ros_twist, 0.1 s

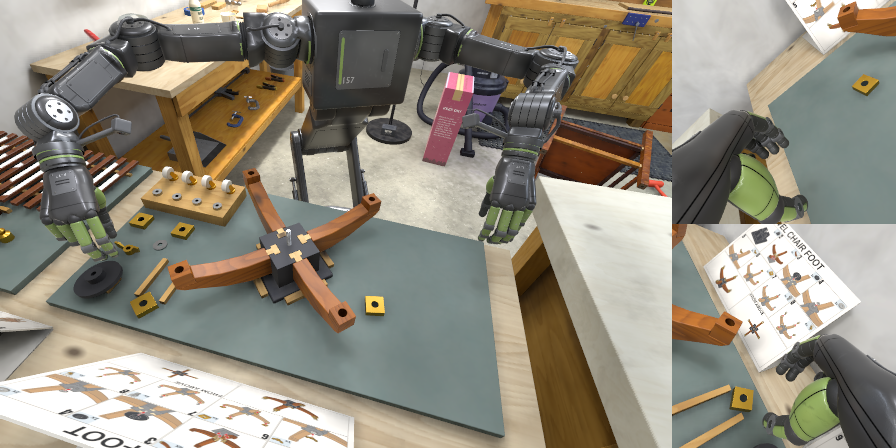R 460 -608 925, 17 8 -98, 98 13 18, 46, tips 15 17 125, 23 77 125, 6 77 126, -10 40 66, -21 39 60. L 584 104 943, 1 1 -100, -86 51 0, 59, tips 15 -10 124, 21 -83 125, 4 -84 125, -12 -84 122, -27 -83 111. Base. Camera 922 -345 1385, -65 24 -72, 28 96 7

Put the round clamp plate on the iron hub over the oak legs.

right_twist: {linear: {x: -0.055, y: -0.142, z: -0.130}, angular: {x: 0.25, y: 0.21, z: -0.68}}
right_gripper: {position: 0.046}
right_thumb: {thumb_x: 0.000, thumb_y: 0.000, thumb_z: 0.000}
right_index: {index_x: 0.000, index_y: 0.000, index_z: 0.000}
right_middle: {middle_x: 0.000, middle_y: 0.000, middle_z: 0.000}
right_ring: {ring_x: 0.000, ring_y: 0.000, ring_z: 0.000}
right_little: {little_x: 0.000, little_y: 0.000, little_z: 0.000}
left_twist: {linear: {x: 0.000, y: 0.000, z: 0.000}, angular: {x: 0.00, y: 0.00, z: 0.00}}
left_gripper: {position: 0.059}
left_thumb: {thumb_x: 0.000, thumb_y: 0.000, thumb_z: 0.000}
left_index: {index_x: 0.000, index_y: 0.000, index_z: 0.000}
left_middle: {middle_x: 0.000, middle_y: 0.000, middle_z: 0.000}
left_ring: {ring_x: 0.000, ring_y: 0.000, ring_z: 0.000}
left_little: {little_x: 0.000, little_y: 0.000, little_z: 0.000}
cmd_vel: {linear: {x: 0.000, y: 0.000}, angular: {z: 0.00}}
